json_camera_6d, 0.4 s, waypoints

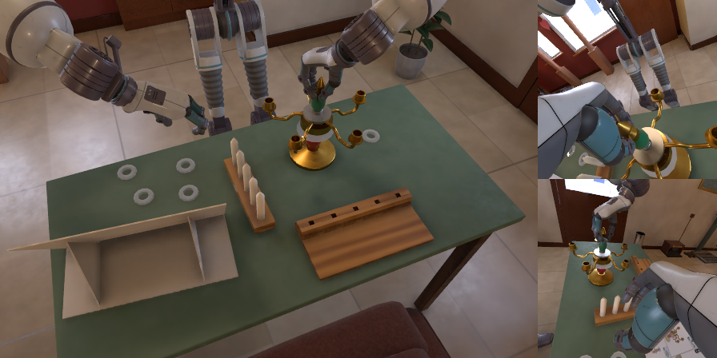R -210 -135 967, 7 32 94, 98 15 -12, 53, tips 22 21 153, 34 94 155, 9 95 155. L 130 -228 1056, -1 62 78, 73 54 -42, 9, tips 20 -43 151, 31 -80 156, 8 -64 153. Base. Camera 941, 0 -62 -79
{"right": {"position": [-0.210, -0.135, 0.967], "rotation": [0.177, -0.935, 0.307, 0.982, 0.146, -0.123], "gripper": 0.053, "thumb": [0.022, 0.021, 0.153], "index": [0.034, 0.094, 0.155], "middle": [0.009, 0.095, 0.155]}, "left": {"position": [0.130, -0.228, 1.056], "rotation": [0.687, -0.566, 0.455, 0.726, 0.541, -0.424], "gripper": 0.009, "thumb": [0.020, -0.043, 0.151], "index": [0.031, -0.080, 0.156], "middle": [0.008, -0.064, 0.153]}, "base": [0.000, 0.000, 0.000]}

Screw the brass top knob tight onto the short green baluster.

{"right": {"position": [-0.209, -0.136, 0.967], "rotation": [0.178, -0.935, 0.307, 0.982, 0.146, -0.123], "gripper": 0.054, "thumb": [0.022, 0.020, 0.153], "index": [0.034, 0.094, 0.155], "middle": [0.009, 0.095, 0.155]}, "left": {"position": [0.134, -0.232, 1.060], "rotation": [0.855, -0.408, 0.319, 0.518, 0.668, -0.534], "gripper": 0.000, "thumb": [0.025, -0.069, 0.142], "index": [0.030, -0.052, 0.145], "middle": [0.008, -0.064, 0.152]}, "base": [0.000, 0.000, 0.000]}
